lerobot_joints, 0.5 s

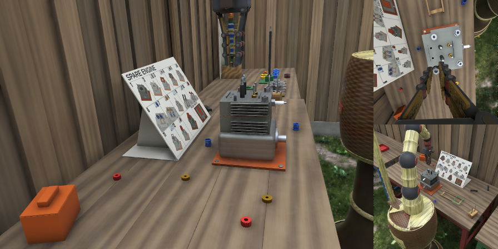R joints -31 14 29 86 -1 52 -51, 535 301 290, 0 -1 -100, -99 13 0, 15. Torso joints 271. Base. Camera 405 1088 381, 31 -89 -33, -95 -31 -7
{"j1.pos": -30.9, "j2.pos": 14.0, "j3.pos": 28.5, "j4.pos": 86.2, "j5.pos": -0.6, "j6.pos": 51.6, "j7.pos": -51.4, "grip.pos": 12, "t1.pos": 271.4, "forward.pos": 0.0, "left.pos": 0.0, "turn_left.pos": 0.0}

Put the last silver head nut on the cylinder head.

{"j1.pos": -33.5, "j2.pos": 18.0, "j3.pos": 31.3, "j4.pos": 85.6, "j5.pos": -0.3, "j6.pos": 45.1, "j7.pos": -60.8, "grip.pos": 6, "t1.pos": 271.4, "forward.pos": 0.0, "left.pos": 0.1, "turn_left.pos": 0.0}
